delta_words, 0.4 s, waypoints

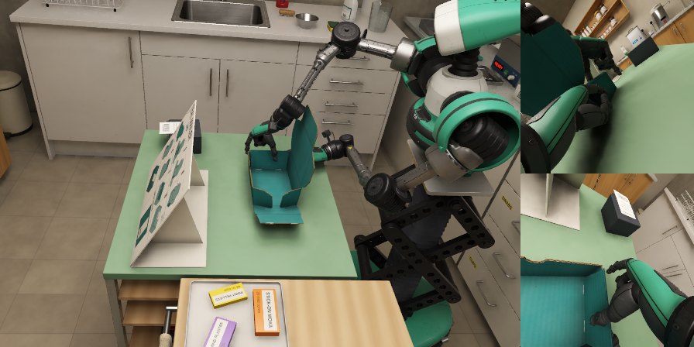R 79 833 1221, 10 99 -3, -87 11 48, 61, tips 16 -6 124, 21 99 125, 5 40 64, -9 33 62, -17 28 72. L 182 891 1220, -59 78 -20, 74 62 25, 0, tips 33 -78 94, 29 -110 121, 5 -41 64, -10 -37 59, -22 -37 54. Base. Camera 1683, 5 60 80, 100 -9 0

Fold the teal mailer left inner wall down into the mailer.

R left 2 up 7 near 7 tipaway 10 ccw 11 tipleft 5 close 3t494502500i500500500m500499500r499504497l501501495 L left 1 down 1 near 3 ccw 1t500500500i497500500m500500500r500500500l500500500 B500500500
